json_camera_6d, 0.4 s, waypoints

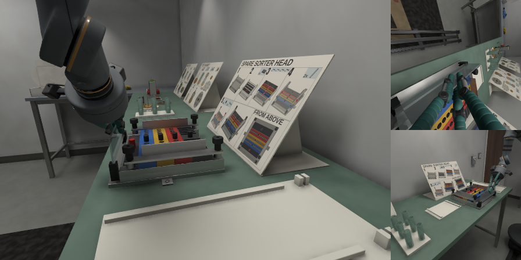R -210 0 547, -16 40 90, -62 -75 22, 9. Base. Camera 248, -2 -95 -30
{"arm": {"position": [-0.210, 0.000, 0.547], "rotation": [-0.766, 0.528, -0.367, -0.624, -0.749, 0.224], "gripper": 0.009}, "base": [0.000, 0.000, 0.000]}

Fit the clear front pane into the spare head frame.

{"arm": {"position": [-0.210, 0.009, 0.549], "rotation": [-0.766, 0.528, -0.366, -0.623, -0.749, 0.224], "gripper": 0.000}, "base": [0.000, 0.000, 0.000]}
